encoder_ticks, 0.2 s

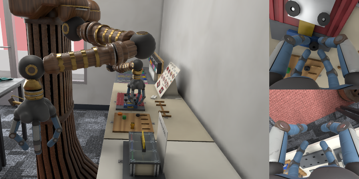R joints 37 87 103 122 100 81 0, 47 -721 198, 0 0 -100, 94 34 0, 60, tips 0 -40 179, 40 0 179, 0 40 179, -40 0 179. L joints 67 44 -110 130 -137 105 126, 440 148 62, 0 -1 -100, 47 89 -1, 37, tips 0 29 179, 29 0 179, 0 -28 179, -29 0 179. Torso joints 463. Base. Camera 349 -1459 644, 5 96 -29, 100 -3 5
2470,3034,3220,3433,3185,2970,2047,60,0,-40,179,40,0,179,0,40,179,-40,0,179,2813,2551,798,3524,488,3245,3484,37,0,29,179,29,0,179,0,-28,179,-29,0,179,463,0,0,2048

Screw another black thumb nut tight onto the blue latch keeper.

2470,3033,3220,3433,3185,2970,2047,60,0,-39,179,40,0,179,0,40,179,-40,0,179,2810,2554,796,3523,489,3244,3479,36,0,27,179,27,0,179,0,-27,179,-27,0,179,463,0,0,2048
